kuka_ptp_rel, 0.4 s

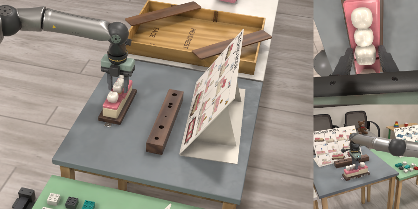R joints 28 76 -76 73 73 81 101, 332 -566 863, 0 0 -100, -34 -94 0, 47. Torso joints 500. Base. Camera -1187 -549 1979, 78 -8 -62, -8 -100 3

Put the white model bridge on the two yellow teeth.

PTP_REL {A1 0.24, A2 -2.71, A3 -3.22, A4 -3.24, A5 -1.76, A6 4.90, A7 2.17}
